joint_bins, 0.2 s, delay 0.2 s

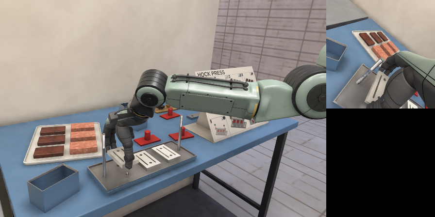R joints -19 24 67 -27 -65 48, 715 138 73, 0 -1 -100, 91 -41 1, 89, tips 21 2 149, 31 110 150, 8 110 150, -13 52 68. Torso joints 771. Base. Camera 333 654 448, 41 -85 -33, -89 -45 6

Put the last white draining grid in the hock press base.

128 129 124 127 131 130 165 128 128 128 128 128 128 128 128 128 128 128 128 128 128 128 128
